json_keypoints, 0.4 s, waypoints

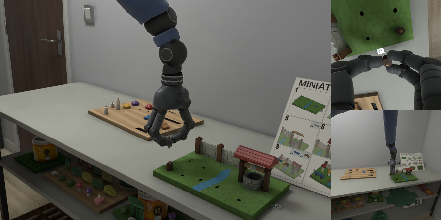R 268 -959 73, -1 0 -100, -83 56 1, 5, tips 0 -15 158, 15 11 160, -15 12 160. Base. Camera -589 -1388 475, 85 44 -30, 47 -88 2
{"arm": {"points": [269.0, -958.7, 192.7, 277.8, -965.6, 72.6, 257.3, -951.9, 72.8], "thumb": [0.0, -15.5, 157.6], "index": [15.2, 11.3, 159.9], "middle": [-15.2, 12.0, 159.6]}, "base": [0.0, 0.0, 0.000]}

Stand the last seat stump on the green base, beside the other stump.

{"arm": {"points": [217.5, -1019.7, 192.7, 223.6, -1026.0, 72.6, 207.1, -1014.8, 72.8], "thumb": [0.0, -10.3, 155.9], "index": [15.2, 6.0, 157.0], "middle": [-15.2, 5.6, 156.6]}, "base": [-0.1, 0.2, 0.000]}
